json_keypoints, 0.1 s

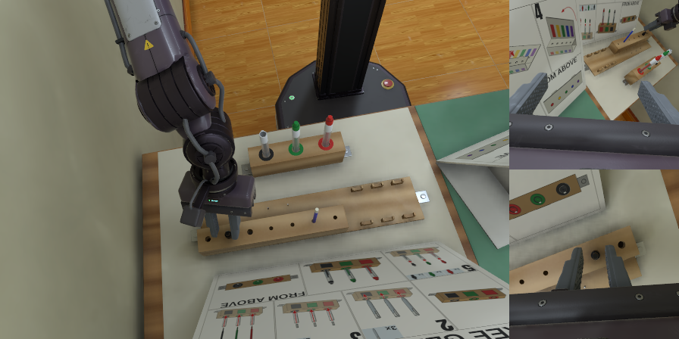R 575 -389 825, 37 -8 -93, -23 -97 0, 26. L 401 180 999, 55 -66 -51, -59 -74 33, 110. Base. Camera 740 -288 1426, -41 -6 -91, 9 99 -11
{"right": {"points": [530.6, -379.0, 936.1, 580.1, -366.5, 825.1, 569.6, -411.5, 824.9]}, "left": {"points": [335.6, 259.6, 1060.0, 363.1, 131.9, 1020.4, 439.8, 227.8, 977.8]}, "base": [0.0, 0.0, 0.000]}

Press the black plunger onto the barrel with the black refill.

{"right": {"points": [529.5, -379.4, 920.5, 578.9, -366.8, 809.4, 568.3, -411.8, 809.2]}, "left": {"points": [335.7, 259.6, 1059.9, 363.2, 131.9, 1020.4, 439.9, 227.8, 977.7]}, "base": [0.1, 0.2, 0.000]}
